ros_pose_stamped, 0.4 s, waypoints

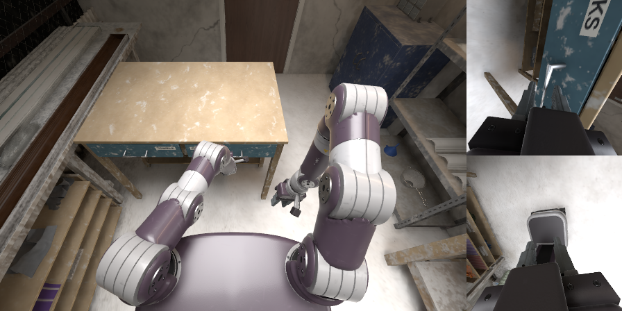R 315 -181 883, -1 25 -97, 1 -97 -25, 35. L 626 27 743, 71 2 -71, 71 0 71, 32. Base. Head 0 55. Camera 15 -1 1640, 57 0 -82, 0 -100 0
right_pose: {position: {x: 0.3150, y: -0.1814, z: 0.8835}, orientation: {x: -0.992, y: -0.008, z: 0.004, w: 0.124}}
right_gripper: {position: 0.0346}
left_pose: {position: {x: 0.6255, y: 0.0267, z: 0.7426}, orientation: {x: 0.649, y: 0.657, z: 0.277, w: 0.265}}
left_gripper: {position: 0.0318}
base: {forward: 0.0000, left: 0.0000, turn_left: 0.000}
head: {pan: -0.001, tilt: 0.961}

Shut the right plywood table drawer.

right_pose: {position: {x: 0.3151, y: -0.1814, z: 0.8835}, orientation: {x: -0.992, y: -0.008, z: 0.004, w: 0.123}}
left_pose: {position: {x: 0.6051, y: 0.0263, z: 0.7631}, orientation: {x: 0.649, y: 0.658, z: 0.277, w: 0.264}}
head: {pan: -0.003, tilt: 0.961}
